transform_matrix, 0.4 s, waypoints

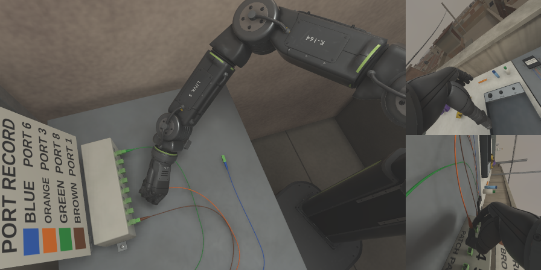R 495 -449 52, 65 -22 -73, 37 93 5, 0, tips 14 29 90, 15 47 92, 6 37 53, -8 36 47, -19 36 43. L 507 91 475, 0 0 -100, -100 0 0, 81, tips 13 10 103, 18 -89 104, 3 -90 105, -11 -90 102, -24 -88 86. Base. Camera 495 -247 744, -30 -32 -90, -79 62 4
right matrix: -0.662 0.373 0.650 0.495 0.307 0.926 -0.218 -0.449 -0.683 0.055 -0.728 0.052; gripper: 0.000; thumb: 0.014 0.029 0.090; index: 0.015 0.047 0.092; middle: 0.006 0.037 0.053; ring: -0.008 0.036 0.047; little: -0.019 0.036 0.043
left matrix: 0.000 -1.000 -0.001 0.507 -1.000 0.000 0.002 0.091 -0.002 0.001 -1.000 0.475; gripper: 0.081; thumb: 0.013 0.010 0.103; index: 0.018 -0.089 0.104; middle: 0.003 -0.090 0.105; ring: -0.011 -0.090 0.102; little: -0.024 -0.088 0.086
base: 0.000 0.000 0.000

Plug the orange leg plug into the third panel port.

right matrix: -0.673 0.354 0.649 0.514 0.291 0.934 -0.207 -0.451 -0.680 0.050 -0.732 0.046; gripper: 0.001; thumb: 0.014 0.033 0.088; index: 0.016 0.044 0.090; middle: 0.006 0.037 0.054; ring: -0.008 0.035 0.049; little: -0.018 0.034 0.045
left matrix: 0.000 -1.000 -0.001 0.508 -1.000 0.000 0.001 0.091 -0.001 0.001 -1.000 0.474
base: 0.000 0.000 0.001
